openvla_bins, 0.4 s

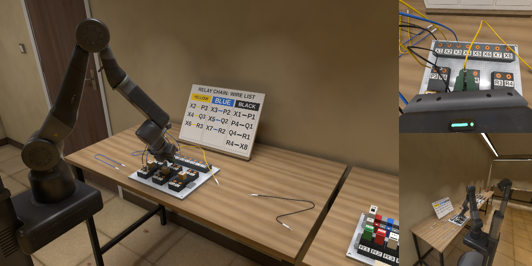R -118 115 1295, 31 51 80, 89 13 -43, 5. Base. Camera 677, -5 -92 -39

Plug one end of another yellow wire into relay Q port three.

128 129 129 128 128 128 1 128 128 128
